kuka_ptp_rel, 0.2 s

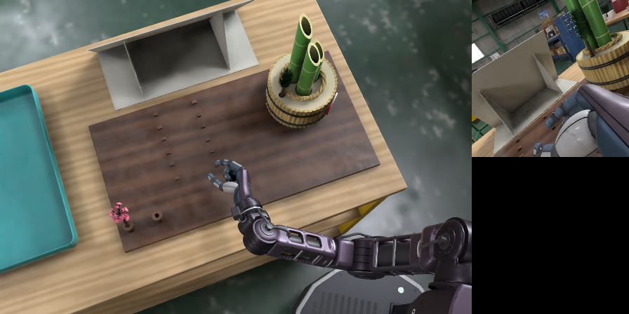R joints 16 0 -4 97 -62 -69 138, 569 -284 140, 91 -27 -30, -29 -96 -2, 13, tips 12 21 104, 12 57 105, 6 36 62, -8 34 55, -18 33 50. Torso joints 630. Base. Camera 457 68 1354, 6 -31 -95, -98 -21 1

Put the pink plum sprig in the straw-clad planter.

PTP_REL {A1 2.63, A2 -1.12, A3 -3.02, A4 -5.58, A5 0.26, A6 4.19, A7 1.26}
GRIP(12.7)
